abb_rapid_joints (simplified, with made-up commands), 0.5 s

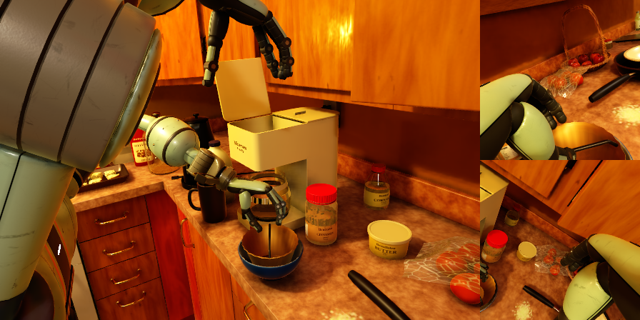R joints 150 23 -94 80 -71 98 -122, 448 -74 507, 0 0 -100, 100 0 0, 96, tips 15 -12 123, 21 106 124, 4 106 125, -13 107 122. L joints -55 134 51 121 45 -22 93, 546 75 139, 13 -44 -89, -88 36 -30, 35, tips 15 -22 125, 21 -72 125, 4 -72 125, -13 -72 121. Torso joints 483. Camera 247 -541 547, 34 88 -33, 92 -39 -8
T_ROB_R: MoveAbsJ [150.3,23.2,-93.9,80.5,-70.5,98.4,-122.0], v10, fine, tool0;
T_ROB_R: g_MoveTo 96.0;
T_ROB_R: Set_thumb [14.9,-12.0,123.1];
T_ROB_R: Set_index [21.1,105.6,124.2];
T_ROB_R: Set_middle [3.9,106.3,125.3];
T_ROB_R: Set_ring [-12.6,106.7,121.6];
T_ROB_L: MoveAbsJ [-55.1,133.7,50.6,120.9,44.8,-21.6,92.8], v10, fine, tool0;
T_ROB_L: g_MoveTo 34.7;
T_ROB_L: Set_thumb [14.7,-22.3,124.5];
T_ROB_L: Set_index [21.3,-71.8,125.2];
T_ROB_L: Set_middle [4.1,-72.2,125.0];
T_ROB_L: Set_ring [-12.7,-72.5,121.4];
Set_torso [483.3];

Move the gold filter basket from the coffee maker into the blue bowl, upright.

T_ROB_R: MoveAbsJ [150.2,23.1,-94.0,80.3,-70.6,98.4,-122.1], v10, fine, tool0;
T_ROB_L: MoveAbsJ [-38.4,135.0,44.6,126.5,58.4,-20.5,90.2], v200, fine, tool0;
T_ROB_L: g_MoveTo 39.7;
T_ROB_L: Set_thumb [15.5,-19.2,124.4];
T_ROB_L: Set_index [21.2,-73.6,125.1];
T_ROB_L: Set_middle [4.2,-74.2,124.9];
T_ROB_L: Set_ring [-12.7,-74.6,121.4];
